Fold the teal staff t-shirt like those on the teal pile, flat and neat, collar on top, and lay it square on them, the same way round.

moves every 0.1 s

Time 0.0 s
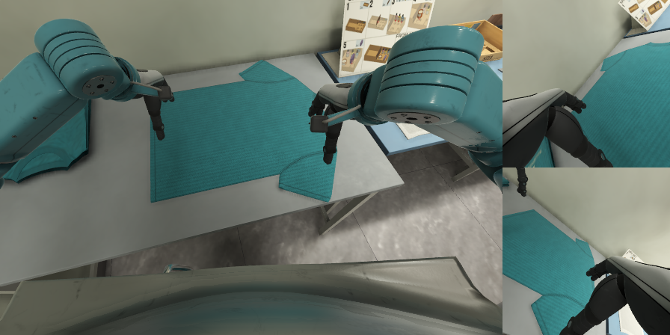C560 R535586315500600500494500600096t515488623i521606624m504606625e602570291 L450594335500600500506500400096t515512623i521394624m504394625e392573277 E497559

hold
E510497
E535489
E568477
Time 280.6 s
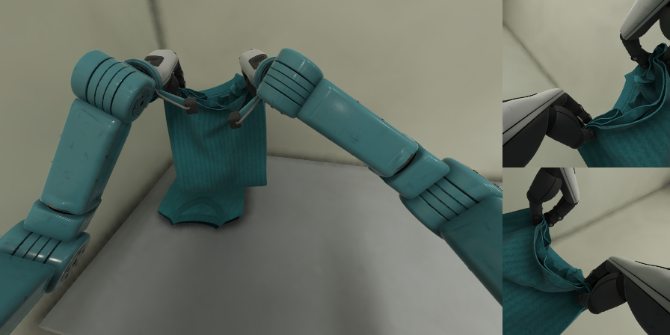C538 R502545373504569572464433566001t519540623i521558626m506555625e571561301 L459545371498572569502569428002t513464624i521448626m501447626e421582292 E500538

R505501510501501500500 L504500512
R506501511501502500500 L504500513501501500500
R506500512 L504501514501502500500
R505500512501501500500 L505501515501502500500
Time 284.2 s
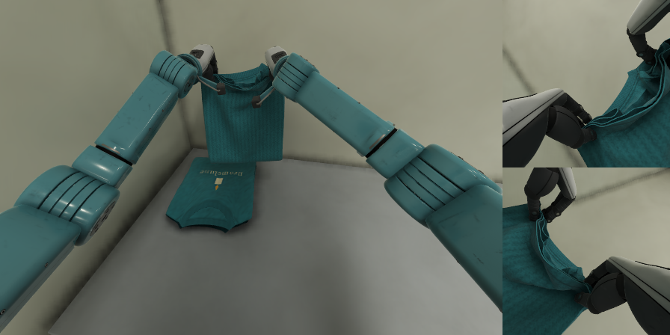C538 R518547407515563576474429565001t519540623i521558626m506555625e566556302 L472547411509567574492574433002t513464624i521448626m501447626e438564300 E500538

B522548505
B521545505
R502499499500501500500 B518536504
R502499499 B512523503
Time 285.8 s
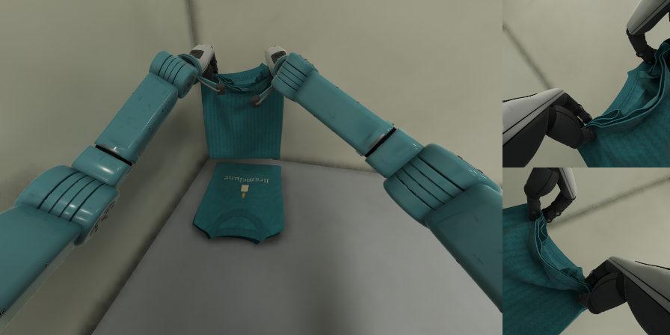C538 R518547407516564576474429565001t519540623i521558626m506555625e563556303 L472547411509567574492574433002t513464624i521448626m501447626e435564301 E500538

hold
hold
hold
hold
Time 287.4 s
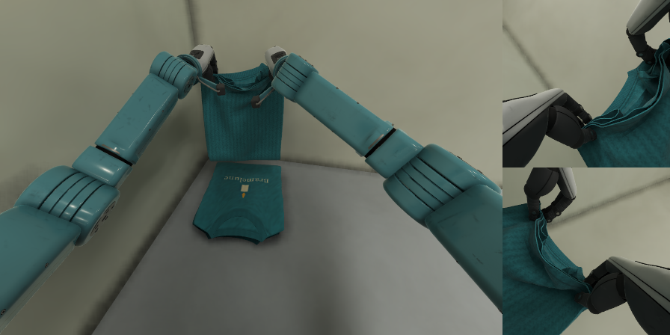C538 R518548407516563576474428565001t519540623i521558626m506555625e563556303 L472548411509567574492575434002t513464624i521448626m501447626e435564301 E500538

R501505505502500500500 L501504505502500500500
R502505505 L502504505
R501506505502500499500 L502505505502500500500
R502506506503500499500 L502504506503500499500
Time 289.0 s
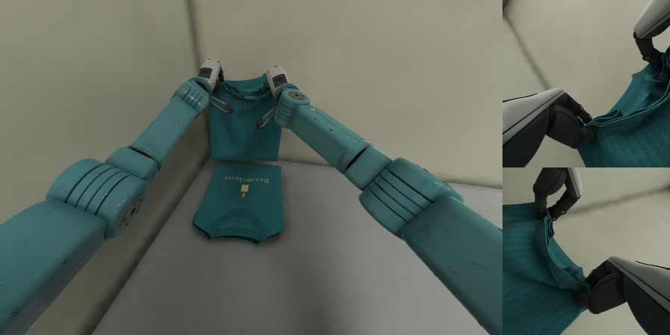C538 R520559419517551585472420553001t519541623i521558626m506555625e555561302 L474556423510555583494584446002t513464624i521448626m501447626e448561301 E500538

R501504504502500500500 L500502505502499500500
R501503503 L501503504502500500500
R501503502 L503504501
hold
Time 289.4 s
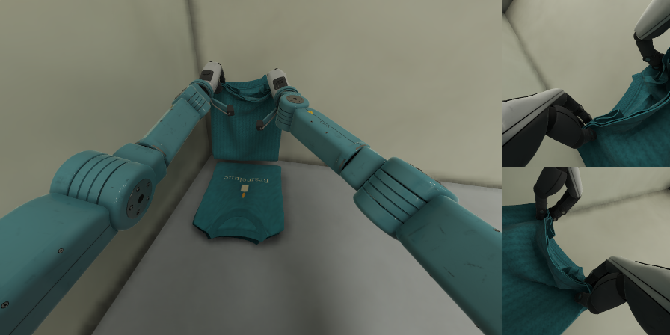C538 R521560420517550585473419552001t519541623i521558626m506555625e553561302 L475557424511553584494585447002t513464624i521448626m501446626e452557301 E500538

hold
hold
hold
hold
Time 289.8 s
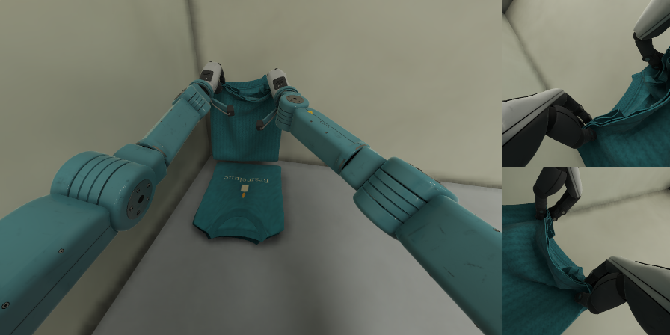C538 R521560420517550585473419552001t519541623i521558626m506555625e553561302 L475557424510553584494585447002t513464624i521448626m501446626e452557301 E500538

hold
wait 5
R501500500 L501499500
R502500499 L502499499
R503500499 L504499499
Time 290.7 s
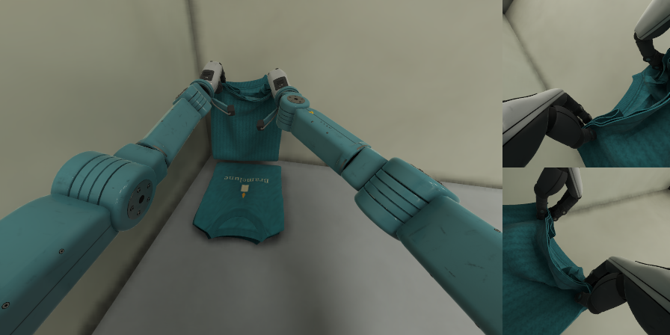C538 R521560420517550585473419552001t519541623i521558626m506555625e554561302 L475557424510553584494585447002t513464624i521448626m501446626e452557301 E500538

R504500499 L503501499
R504500499501500499500 L504500499
R504500499 L504500499
R504501499 L504499499
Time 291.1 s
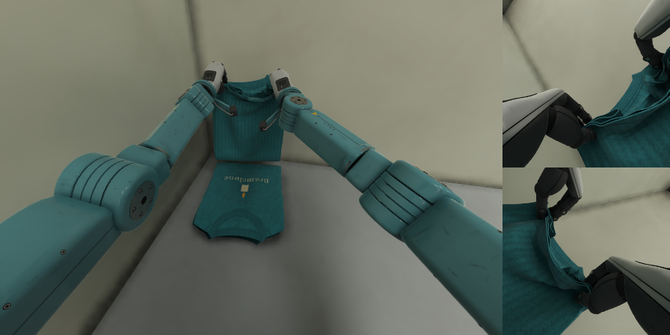C538 R523560420517549586472419552001t519541623i521558626m506555625e556562302 L477557424510553584494585447002t513464624i521448626m501446626e453557301 E500538

R503501499 L503500499
R502502499 L503500499e497500500
R502502499 L502500499e497500501
R502502499 L500500499e496502500
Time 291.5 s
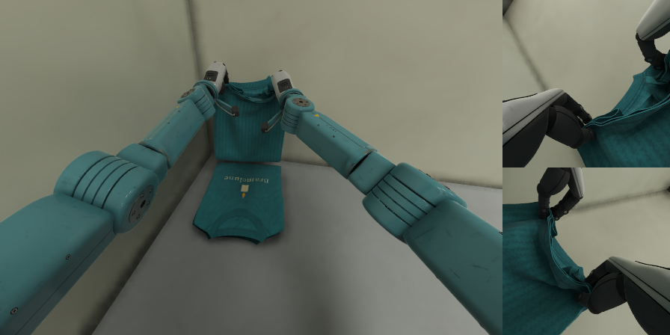C538 R524561419517549586472419552001t519541623i521558626m506555625e558563302 L478557424510553584494585447002t513464624i521448626m501446626e453557301 E500538

R502502499499500500500 L501502498499500500500e496506501
R501503498 L501503498e494508500
R500504497 L500504497
R500506496499500500500 L499505496499500500500
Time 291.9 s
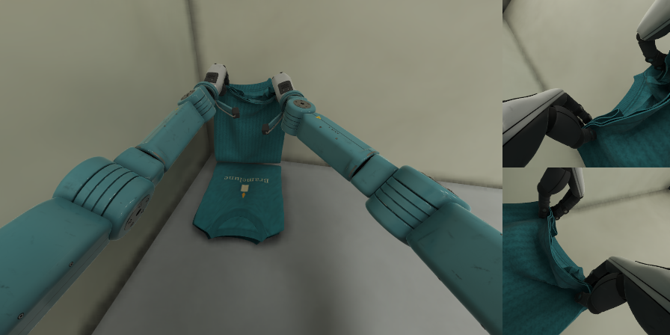C538 R524563419517550585472420553001t519541623i521558626m506555625e559564301 L478558423510554584493584446002t513464624i521448626m501446626e450560301 E500538

R500506495 L500506495
R500507494 L500506494
R500507494 L500507494
R499507494499500500500 L499507494499500500500
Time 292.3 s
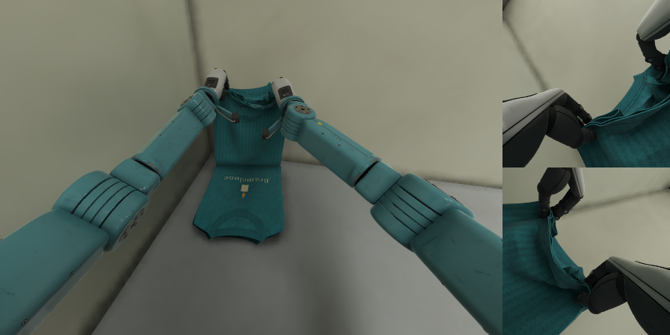C538 R524566416517551585472420553001t519541623i521558626m506555625e562567301 L478562420510555583493584445002t513464624i521448626m501446626e447566300 E500538

R498507494 L499508494
R499507494 L499508494
R500506495 L498507495500500501500
R500506496 L499506495
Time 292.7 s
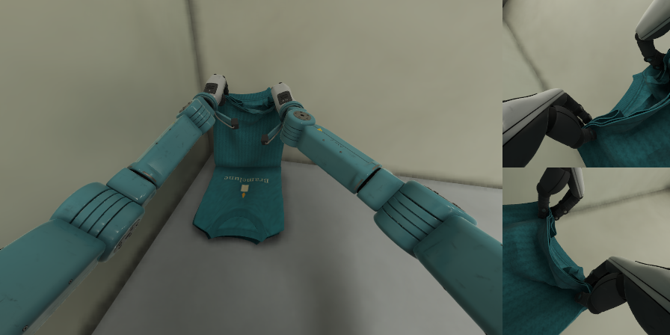C538 R524568414517551584472421554001t519541623i521558626m506555625e564570300 L478565418510556582493583445002t513464624i521448626m501447626e444571299 E500538

R499505496499500500500 L499505496
hold
hold
hold
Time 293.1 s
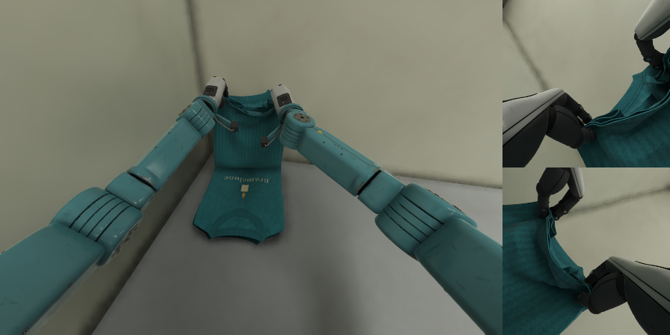C538 R524570413517552584472421555001t519541623i521558626m506555625e564571300 L478566417510556582493583445002t513464624i521448626m501447626e443573299 E500538

hold
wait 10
R500502498 L500502497
R500504495 L499504495e492505498
R500505494 L499505493
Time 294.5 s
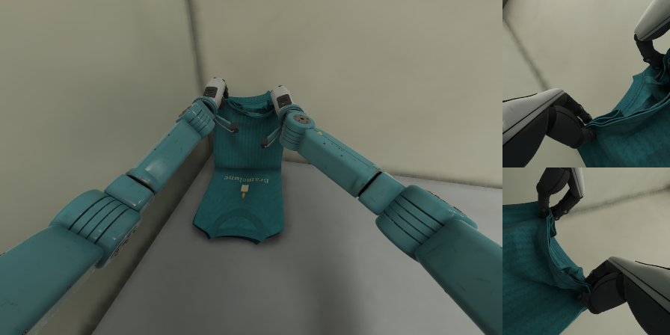C538 R524570412517552584472421555001t519541623i521558626m506555625e565572299 L478567416510556582493583445002t513464624i521448626m501447626e441574298 E500538

R499505494 L499505493
R499505493500500501500 L499507492499500499500
R499506492 L499507492
R499507491 L499508491
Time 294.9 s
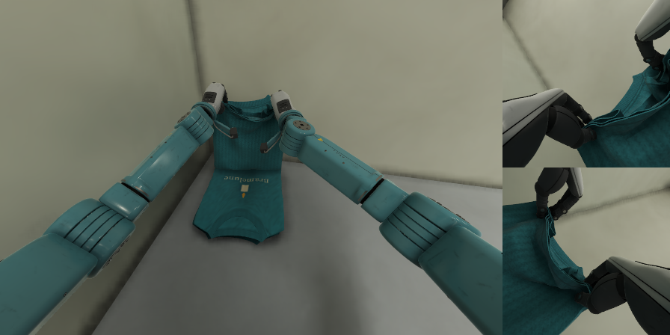C538 R523573409516553584473421555001t519541623i521558626m506555625e567575298 L477570413510557582493582444002t513464624i521448626m501447626e438578297 E500538

R499507491 L499507491
R499508491 L498508490
R499508491 L498508490
R498508490 L498509490
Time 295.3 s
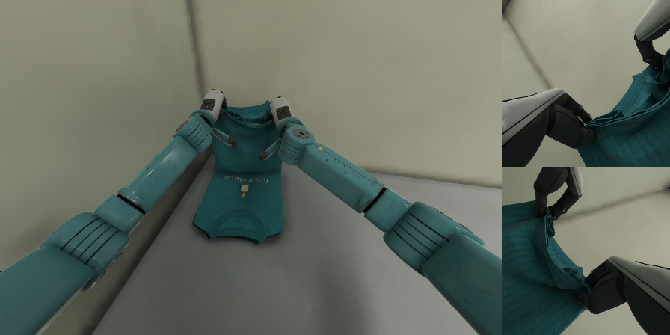C538 R523576405516552584473421555001t519541623i521558626m506555625e569579296 L477573409510556582493583444002t513464624i521448626m501447626e435583294 E500538

R498509490 L499509489
R499509490 L499509489
R499509490e507506496 L499510489
R499508490e507505497 L498510489
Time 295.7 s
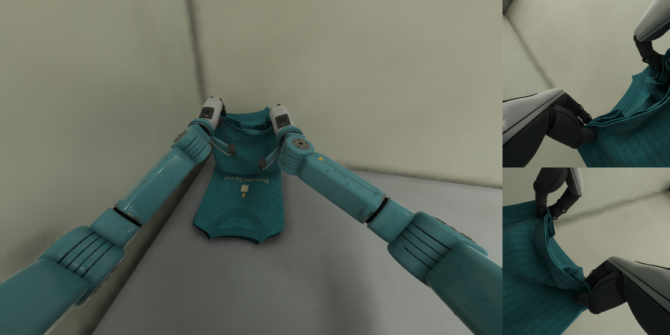C538 R522580401517552584473421555001t519541623i521558626m506555625e572582295 L476577404510557582493582444002t513464624i521448626m501447626e433589291 E500538

R498509490 L499509489
R499510490 L499509490499500500500
R499509490 L498509490
R498509490499500500500 L498510490
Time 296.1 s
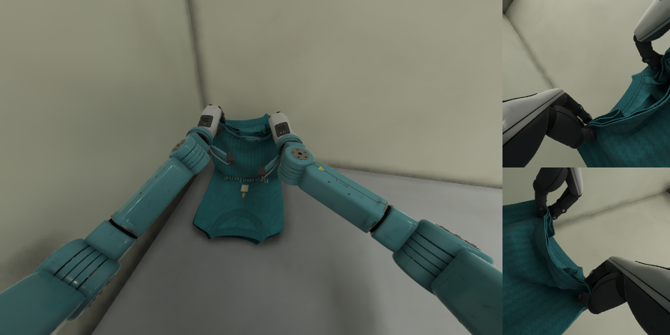C538 R522584397516552584473421555001t519541623i521558626m506555625e574585293 L476581400510557581493582443002t513464624i521448626m501447626e430593288 E500538

R498508491 L499510490
R499508492 L499509491
R500508492 L499508491
R499507492 L499507491
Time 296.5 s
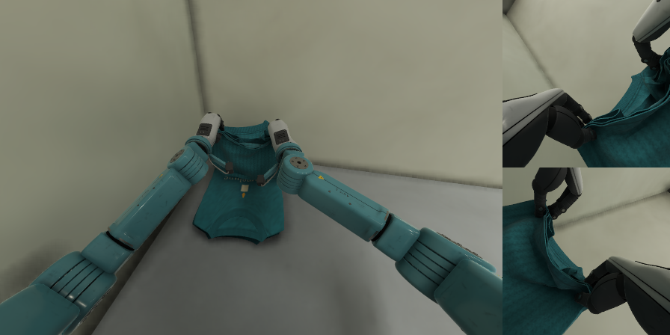C538 R521587393516553583473422556001t519541623i521558626m506555625e575588291 L475584396510557581493582443002t513464624i521448626m501447626e429597284 E500538

R499507492 L499508492499499500500
R498507493 L499507493
R499506494 L499507493
R499505494 L499506494
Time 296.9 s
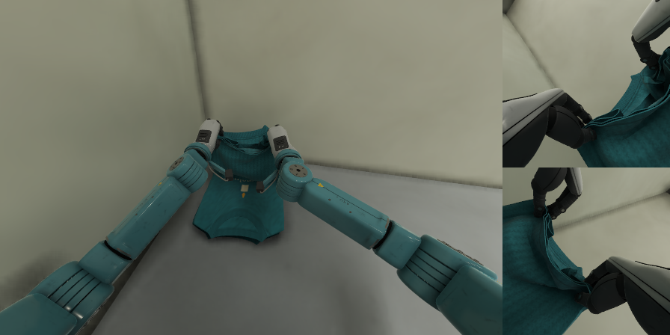C538 R521590390516553583473422556001t519541623i521558626m506555625e576590289 L475588392510558581494581442002t513464624i521448626m501447626e428600282 E500538

R499504495499500501500 L499505495
R500503497
R500501499500500500500
R500500500 L500500500
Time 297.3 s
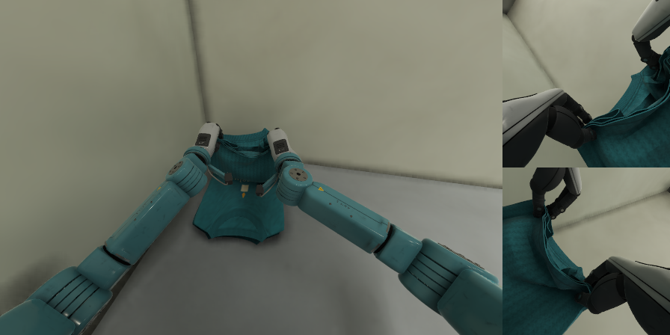C538 R521592389516554583473422556001t519541623i521558626m506555625e576591288 L475589391510558581494582442002t513464624i521448626m501447626e428601280 E500538

hold
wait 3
R500501498 L500502498
R500504496 L499504496
R500506494 L499506494
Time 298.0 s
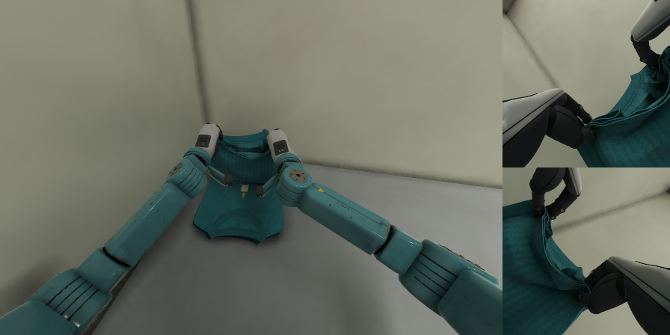C538 R520592388516554583473422556001t519541623i521558626m506555625e576592288 L475590390510558581494582442002t513464624i521448626m501447626e428601280 E500538

R499506494 L499507493
R499507493 L499507493
R499507493499500500500 L498508493e493503495
R499508492 L498509492499501501500e492503494
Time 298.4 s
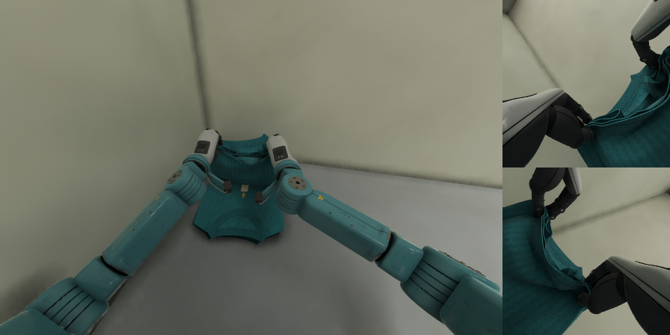C538 R520595385516554583473422556001t519541623i521558626m506555625e577594286 L474593387510558581494581442002t513464624i521448626m501447626e426604277 E500538

R499508491 L498509491e495505492
R499509491 L499509490e497507491
R499509491 L499510490e497507491
R498510490 L499510491
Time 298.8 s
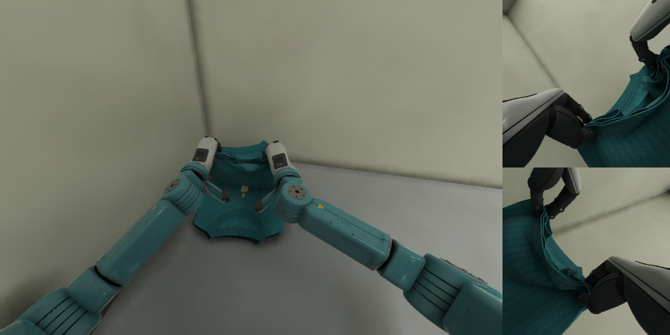C538 R520598382516555582473422557001t519541623i521558626m506555625e578596284 L474596384510559580492581442002t513464624i521448626m501447626e424606274 E500538

R498509490499500500500e504503496 L498511490
R499509490 L498510490
R499509490 L498510490
R499511490 L499510489499500500500
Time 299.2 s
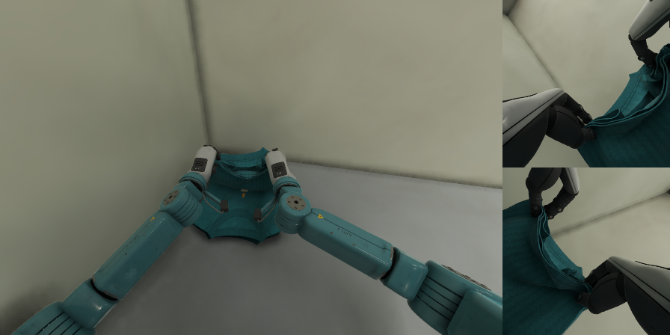C538 R519603377516555582473423558001t519540623i521558626m506555625e579598282 L473601379510559580492581442002t513464624i521448626m501447626e423609269 E500538

R499510490 L499510489
R499510490499500500500 L499511490
R499509490 L499510490
R499509490 L499510490
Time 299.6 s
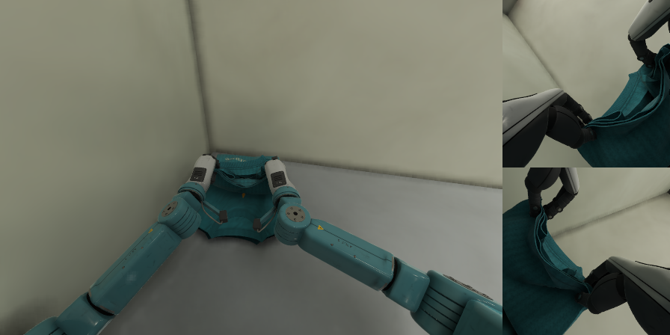C538 R519607373516556581473423558001t519540623i521558626m506555625e580601279 L472606375510560580492580441002t513464624i521448626m501447626e423612265 E500538

R499509490 L498510490
R499508491 L499509490499500500500
R499508491 L499509490
R499508492 L499508491
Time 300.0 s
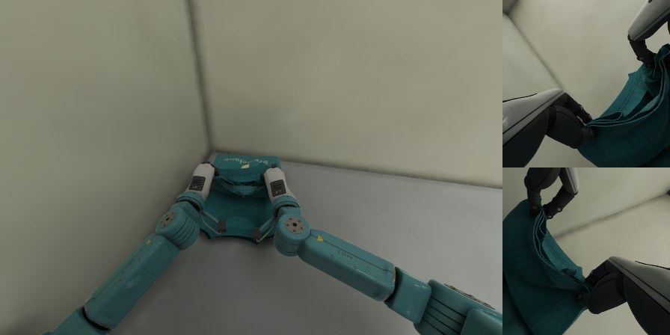C538 R518610369516556581473423558001t519540623i521558626m506555625e580603277 L472609371510560579492580440002t513464624i521448626m501447626e422614260 E500538

R499507492499500500500 L499508492
R499507493 L499507493
R499507493 L499507493
R499506494 L499506494
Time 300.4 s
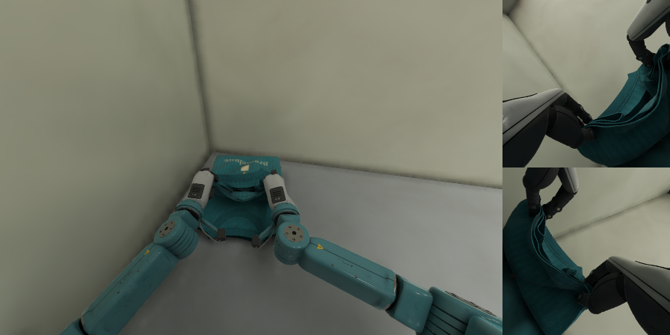C538 R518614366516557581473424559001t519540623i521558626m506555625e580605275 L472613367510560579492580440002t513464624i521448626m501447626e422616257 E500538

R499505495e502499499 L499505495
Re502498501 L500503497
hold
hold
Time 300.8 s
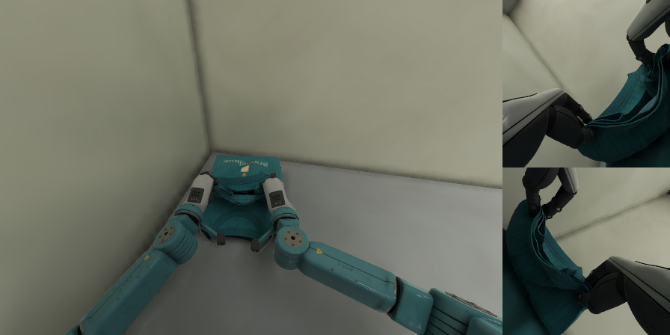C538 R518615364516557581473424559001t519540623i521558626m506555625e581605274 L471615366510560579492580440002t513464624i521448626m501447626e422617255 E500538

hold
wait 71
R500501498 L499501498499500500500
R500503496499500500500 L499503496
R500504495498500500500 L499504495498500500500
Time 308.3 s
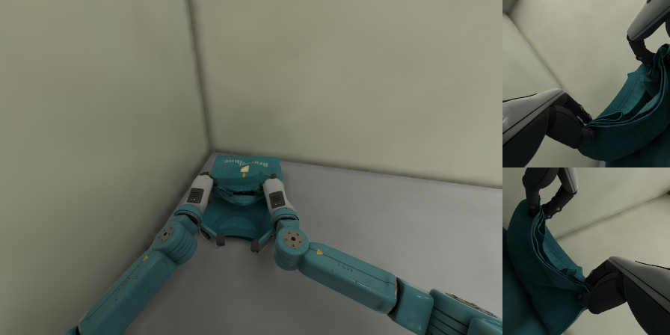C538 R518615364516557580473424559001t519540623i521558626m506555625e581605274 L471615365510561579492579440002t513464624i521448626m501447626e422617254 E500538

R499505495 L499505495
R499505494498500500500 L499505494498500500500e495499498
R499506493498500500500 L499506493498500500500e494499497
R499506493498500500500 L499505493498500501500
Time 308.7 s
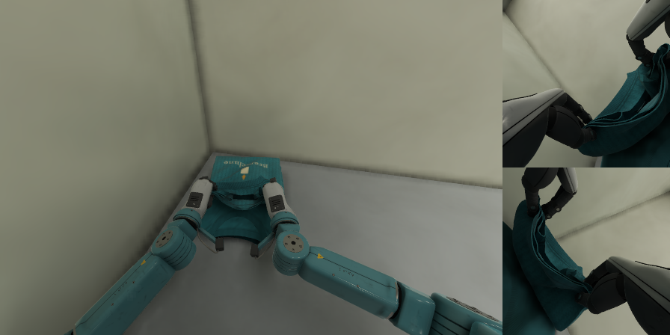C538 R517618361516559579473426561001t519540623i521558626m506555625e581606273 L471617363510563577492578437002t513464624i521448626m501447626e420617253 E500538

R499506492498500500500 L499507493498500501500
R499506492498500501500 L499507493498500500500
R499506492498500501500 L499507492497499500500
R499506493497500500500 L499506492
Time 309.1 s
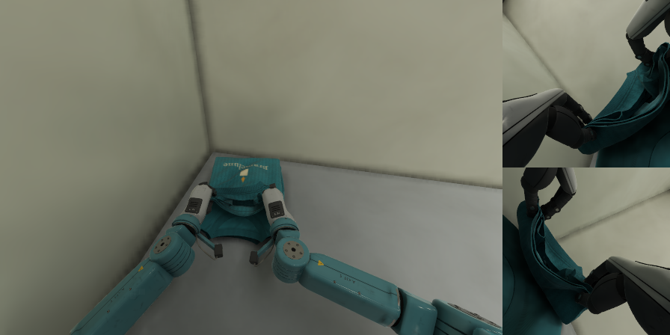C538 R517620358515562577474427563001t519540623i521558626m506555625e582607271 L470621359509566575492575435002t513464624i521448626m501447626e418617251 E500538

R499506493 L500506492498500500500
R499506493498500500500 L499506493498500500500
R499506493498500501500 L499506493497500500500
R499505493498500501500 L499505494
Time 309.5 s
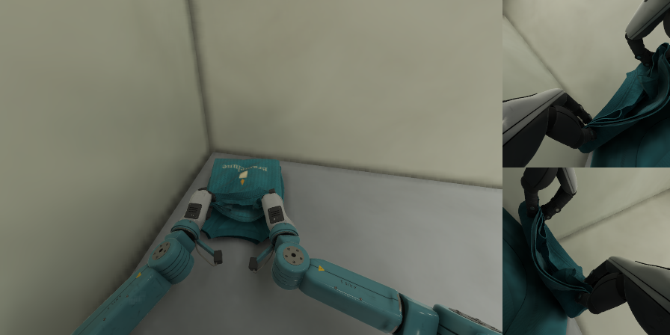C538 R516623355515564575474430566001t519540623i521558626m506555625e582608269 L470623356509568573492573432002t513464624i521448626m501447626e418618249 E500538

R499505494498500500500 L499505494498500501500
R499504495 L499504495
R499503496499500500500 L499504496499500500500
hold
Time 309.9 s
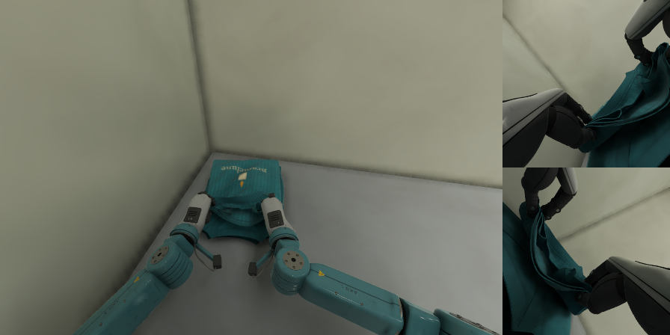C538 R516625353515566574474431567001t519540623i521558626m506555625e582609268 L470625354509570571491572431002t513464624i521448626m501447626e417618247 E500538

hold
L499500499
hold
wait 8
R498500500 L498500501 B499498501
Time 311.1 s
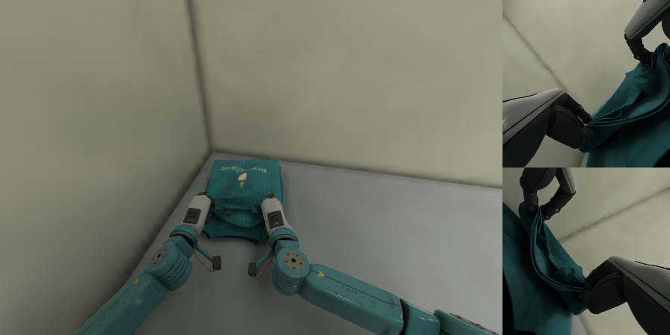C538 R516625352515566574474431567001t519540623i521558626m506555625e582609268 L470625354509570571491572431002t513464624i521448626m501447626e416618247 E500538

R497500501 L497500502 B499496501
R496500501 L496499502 B498495502
R496500502500501500500 L496499503 B498494502
R495500502 L495500503499501500500 B497492503
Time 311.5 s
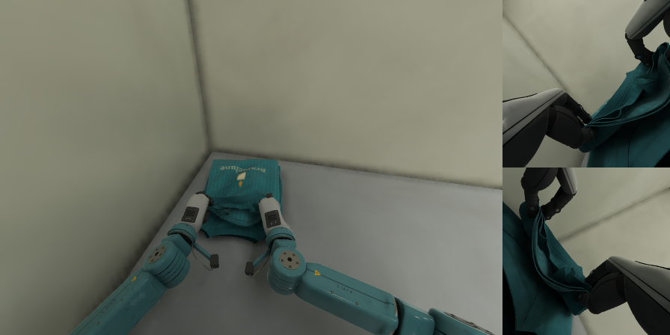C538 R515625353515566573474431568001t519540623i521558626m506555625e580609269 L468625355509570571491572431002t513464624i521448626m501447626e416617247 E500538

R494500503 L494500504 B497490503
R493500504500501500500 L493500505500501500500 B496489503
R492500504 L492500505 B496489504
R491499504500501500500 L491500505500501500500 B496488505
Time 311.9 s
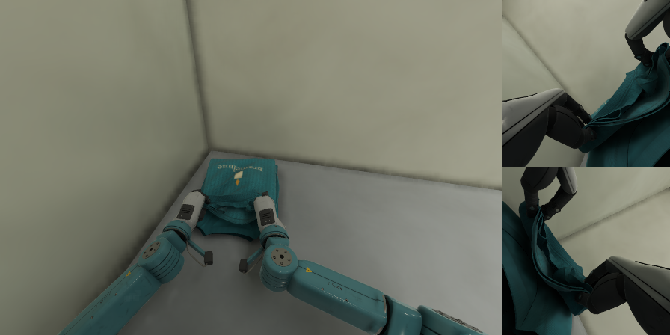C538 R511625355516566573475431568001t519540623i521558626m506555625e576610270 L465625357510570571490571431002t513464624i521448626m501447626e413616249 E500538

R491499504 L491499506 B495486505
R491500505500501500500 L491500507500501500500 B495485505
R491500505e489498507 L491500506 B495485505
R489500505500501500500e489497507 L489500507500501500500 B495485505
